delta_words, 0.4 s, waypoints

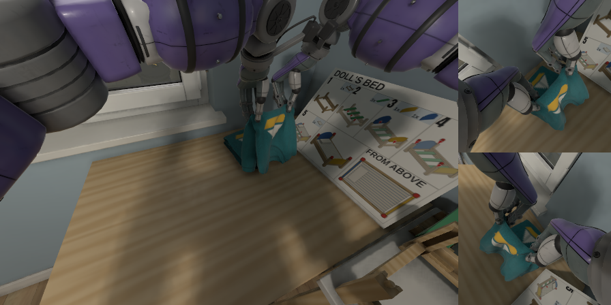R 165 207 427, 13 96 -23, -75 25 61, 1, tips 20 34 125, 22 50 126, 6 49 125, -12 47 121. L 78 207 377, 14 96 -23, 16 -25 -96, 2, tips 11 -34 125, 22 -50 126, 4 -52 126, -13 -47 122. Base. Head -12 42. Camera 1186, 0 67 74, 100 0 0

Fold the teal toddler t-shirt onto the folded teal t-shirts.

R left 15 down 9 away 25 tipaway 0 close 1t500540480i496476488m499490495r500500500 L left 16 down 8 away 26 tipaway 0 close 2t509461481i496523488m502513493r500501500 B500500500
